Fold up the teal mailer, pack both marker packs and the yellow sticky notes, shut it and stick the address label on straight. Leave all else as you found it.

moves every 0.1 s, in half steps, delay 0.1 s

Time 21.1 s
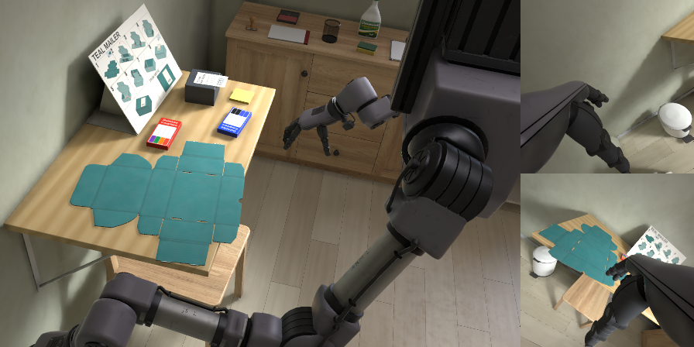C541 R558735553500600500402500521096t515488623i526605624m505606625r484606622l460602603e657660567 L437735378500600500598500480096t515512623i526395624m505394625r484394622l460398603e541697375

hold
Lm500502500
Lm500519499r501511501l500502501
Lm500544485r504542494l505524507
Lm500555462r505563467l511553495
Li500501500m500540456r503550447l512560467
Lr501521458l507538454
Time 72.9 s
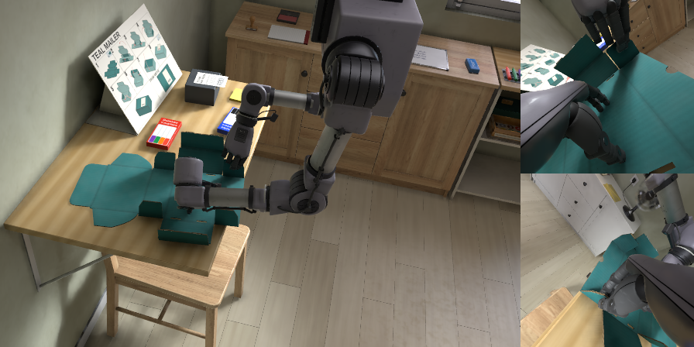C541 R510772574480596519489517402001t515537625i521553626m505553625r489540566l473538560e596724601 L479782544492600501498501400080t514501625i525404625m505408625r489459564l473462558e554727499

Ri499491497r500500497
Rm500494497r500500497l500500498
R498498499501500498500r500500497l500500498
R492494499499500496500t501512496i499492497r500500497l500500498
R485490501500500494500r500501497l500500498
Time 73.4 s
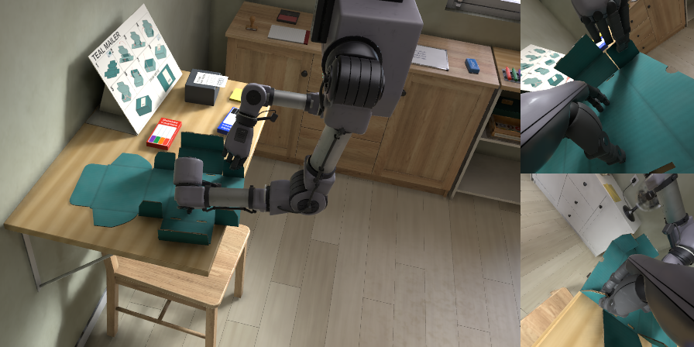C541 R510772574481596519490517402000t515539624i521553626m505553625r489540561l473538556e596724601 L479782544492600501498501400080t514501625i525404625m505408625r489459564l473462558e554727499

R478488503500500489500m500495498r500501497l500501498
R471488502498500487500i499493497l500501498
R465488502498500487500r500501498l500501498
R463490501500500487500
R460494500501500485500
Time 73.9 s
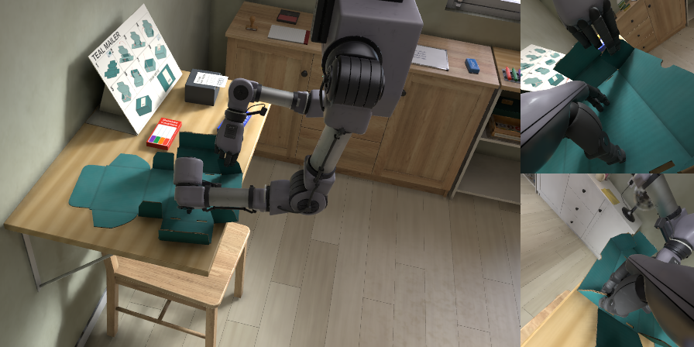C541 R504770575491598518492517402000t515539624i521552626m505553625r488541557l473539553e585727602 L478782544492600501499501400080t514501625i525404625m505408625r489459564l473462558e554727499

R457500501499500485500t501512496r500501500l500501499
R459508502498502487500
R461514503499502485500
R465518502499500485500
R467522503498500487500
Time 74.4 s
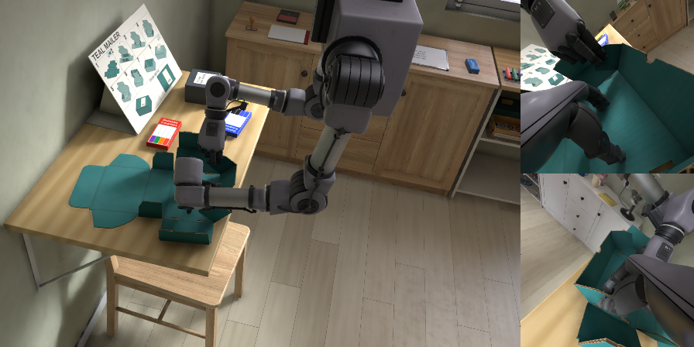C541 R494770575505598517494518402000t515538624i521551625m505553625r488543556l472540551e567728602 L479782544492600501499501400080t514501625i525404625m505408625r489459564l473462558e554727499

R473524503500500487500t501512496i500495498
R478526503500500487500
R483528500500500489500
R489526500500500494500
R497522501
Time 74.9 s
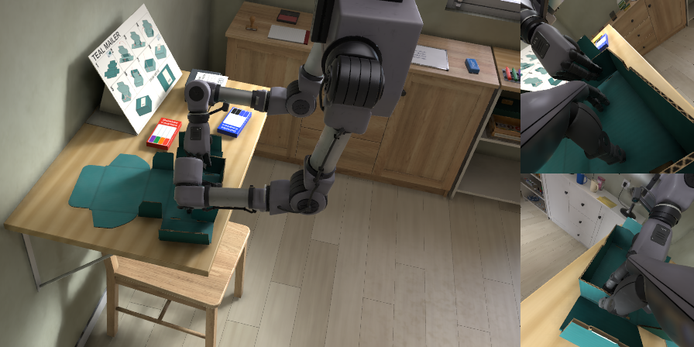C541 R487775575517597516496517402000t515538624i521552625m505553625r488543556l472540551e554726603 L478782544492600501499501400080t515501625i525404625m505408625r489459564l473462558e554727499

R504516501t501507498i500497499m500497499
Rt501501500i500499500m500499500
R506510500501500498500t501500500i500501500m500501500
R506508500t501500500
Rt500500499i500501500m500502500
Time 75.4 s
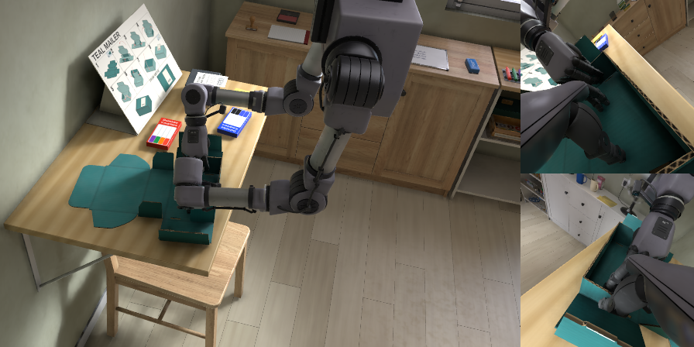C541 R486777576518597517496518402001t515537625i521552625m505553626r488543556l472540551e553726603 L478782544492600501499501400080t514501625i525404625m505408625r489459564l473462558e554727499

Rt500499500i500501500m500502500
Rt500496500i501506500m500505500r500499502l500499502
Rt500493500i501509500m500508500r500499505l500499504
Rt500490500i501512500m500510500r500497506l501498505
Ri501509500m500509500r500498506l500499505
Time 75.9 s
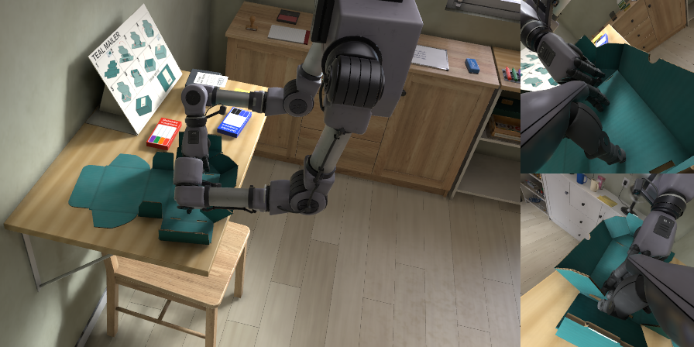C541 R486778576518597517496518402010t515533625i521558625m505559625r488542558l473539553e553726603 L478782544492600501499501400080t514501625i525404625m505408625r489459564l473462558e554727499

Rt500496500r500499505l500499504
hold
Ri500501500r500500502
Rl500500501
R502498501t500498500i500502500m500502500
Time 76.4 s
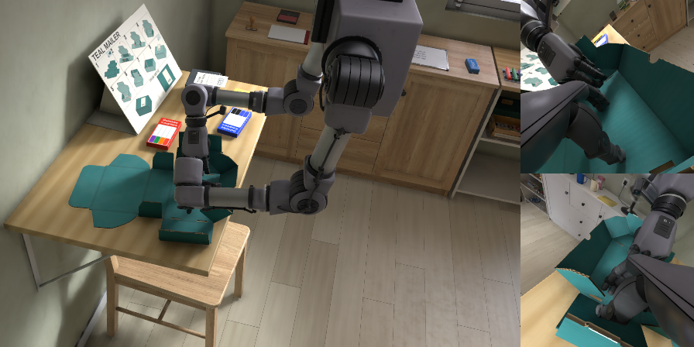C541 R486778576518597517496518402026t515526624i522567625m505568625r489540566l473537559e553726603 L478782544492600501499501400080t514501625i525404625m505408625r489459564l473462558e554727499

R502494501t500496500i500504500m500504500
R502484501
R503470499
R503454499
R503432499
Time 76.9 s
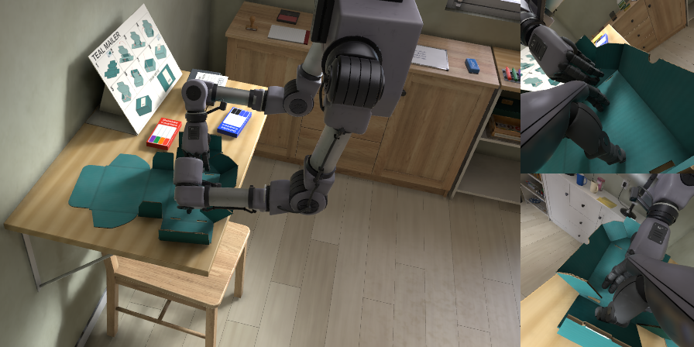C541 R487772576518597517496518402034t515522624i523571625m505571625r489540566l473537560e553726603 L478782544492600501499501400080t514501625i525404625m505408625r489459564l473462558e554727499

R485428501
R445460505
R409488509503500499500
R400498512
R400500510502500501500
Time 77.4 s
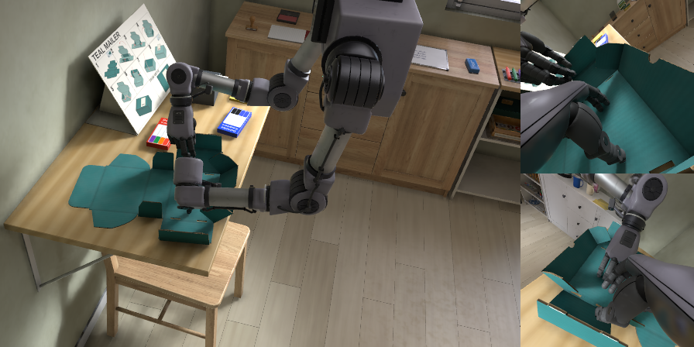C541 R472761577518597518496519402034t515522624i523571625m505572625r489540566l473537560e541723604 L479782544492600501499501400080t514501625i525404625m505407625r489459564l473462558e554727499

R400502512504500501500
R414508509504500501500
R457528506
R491548501
R504554499
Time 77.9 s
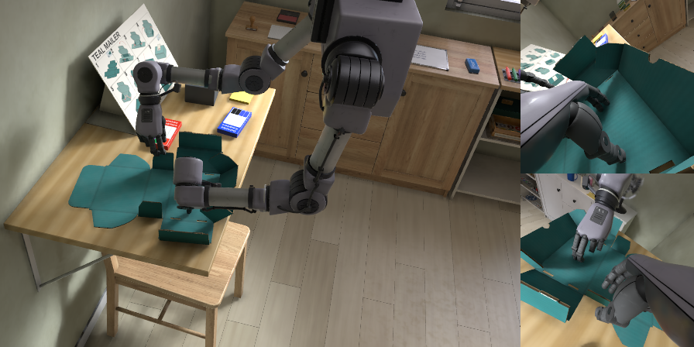C541 R453765580519596520496521402034t515522624i523571625m505572625r489540566l473537560e519711605 L478782544492600501499501400080t515501625i525404625m505408625r489459564l473462558e554727499

R503546497t500504500i500498500m500497500
R502522490t500506500i499494500m500493500
R501506485t500506500i499491500
R502500490t500505500i500495500m500495500
Rt500505500i500495500m500495500
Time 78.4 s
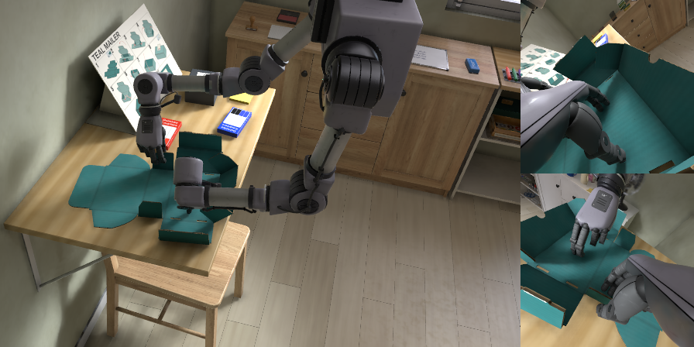C541 R453772578518596520496521402022t515528625i522564625m505565625r489540566l473537560e519711604 L478782544492600501499501400080t514501625i525404625m505407625r489459564l473462558e554727499

Rt500500499i500499500m500499500
Rt501504499i500496499m500497499r500500499l500500499
Rt500502500i500498500m500497500r500500501l500501500
Rt500503500i500496500m500495500l500501500
Rt500503500i500497500m500496500r500500501l500500501
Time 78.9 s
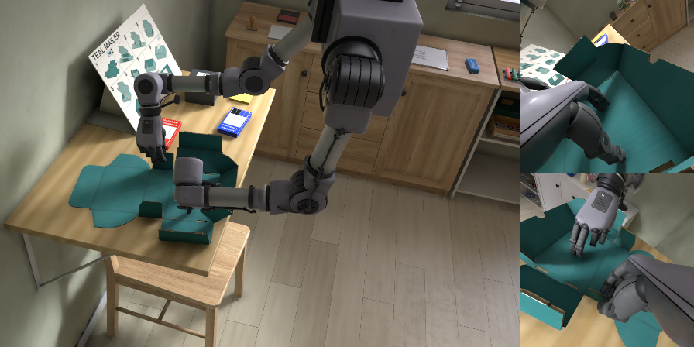C541 R453772577518596520496521402013t515533624i522560625m505560625r489540566l473538559e519711604 L478782544492600501499501400080t514501625i525404625m505407625r489459564l473462558e554727499

Rt500504500i500495500m500495500
Ri500496500m500495500
Rt500503500i500496500m500495500
Rt500504500i500495500m500495500
Rt500502499i500499499m500499499r500500499l500500499
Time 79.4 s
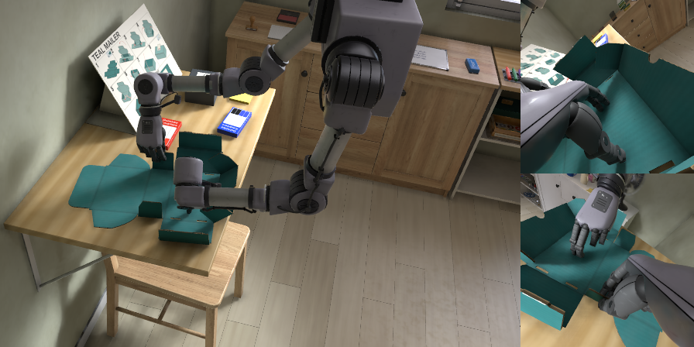C541 R453772577518596520496521402003t515536624i521554625m505554626r489540567l473538560e519711604 L478782544492600501499501400080t514501625i525404625m505407625r489459564l473462558e554727499

Rt501506498i500498499m500498498r500500498l500500498
Rt501511496i500498498m500496497r500500497l500500497
Ri500497498m500495497r500500497
Ri500496498m500494497r500500497l500500498
Rr500500497l500500498
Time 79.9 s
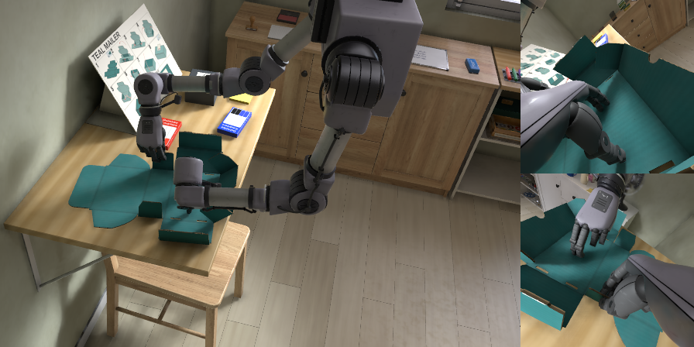C541 R453772577518596520496521402000t515538624i521553624m505554625r489540563l473538557e519711604 L478782544492600501499501400080t514501625i525404625m505407625r489459564l473462558e554727499

Rr500500497l500500498
Ri500496499r500500497l500500498
hold
R503500499500498500500r500501497l500501498
R509496499501496504500
